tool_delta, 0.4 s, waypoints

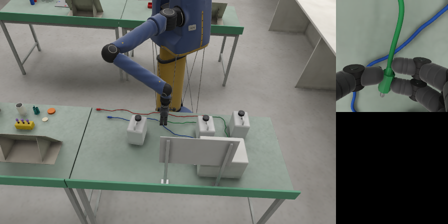R 38 1523 1334, -4 100 -1, 2 -1 -100, 8, tips 0 -22 159, 15 8 160, -15 9 161. Base. Camera 1577, 4 73 69, 100 -5 0

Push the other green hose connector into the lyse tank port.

R578494423488522482492t500523487i500483490m500480488 B500500500
